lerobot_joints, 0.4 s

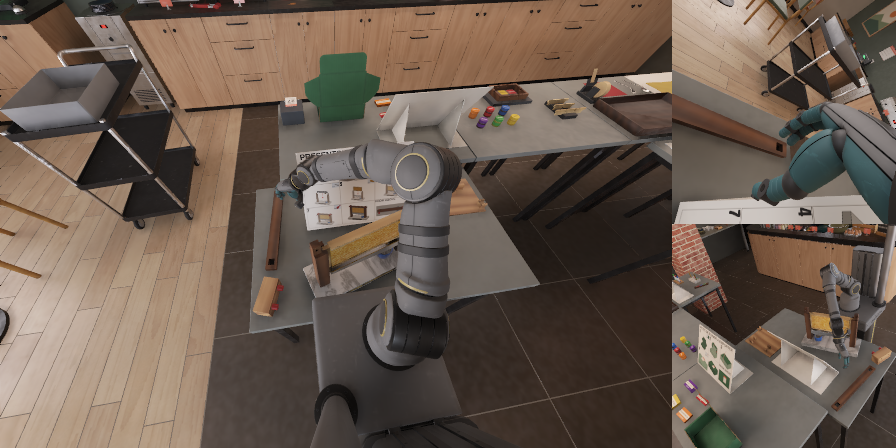R joints 18 42 49 101 -35 17 -16, 521 229 167, 11 -6 -99, 55 84 1, 58, tips 12 4 105, 18 74 105, 3 74 106. Torso joints 572. Base. Camera 9 148 771, 54 -8 -84, -15 -99 0
{"j1.pos": 18.2, "j2.pos": 42.3, "j3.pos": 48.5, "j4.pos": 100.7, "j5.pos": -34.9, "j6.pos": 16.6, "j7.pos": -15.7, "grip.pos": 71, "thumb_x.pos": 12.2, "thumb_y.pos": 4.0, "thumb_z.pos": 104.6, "index_x.pos": 17.6, "index_y.pos": 74.2, "index_z.pos": 105.4, "middle_x.pos": 2.9, "middle_y.pos": 74.2, "middle_z.pos": 105.5, "t1.pos": 571.9, "forward.pos": 0.0, "left.pos": 0.0, "turn_left.pos": 0.0}

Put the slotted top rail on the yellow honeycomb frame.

{"j1.pos": 10.1, "j2.pos": 64.0, "j3.pos": 51.0, "j4.pos": 86.2, "j5.pos": -43.2, "j6.pos": 19.9, "j7.pos": -34.4, "grip.pos": 72, "thumb_x.pos": 12.2, "thumb_y.pos": 3.8, "thumb_z.pos": 104.6, "index_x.pos": 17.5, "index_y.pos": 74.0, "index_z.pos": 105.4, "middle_x.pos": 3.0, "middle_y.pos": 73.9, "middle_z.pos": 105.5, "t1.pos": 572.0, "forward.pos": 0.1, "left.pos": 0.1, "turn_left.pos": 0.0}
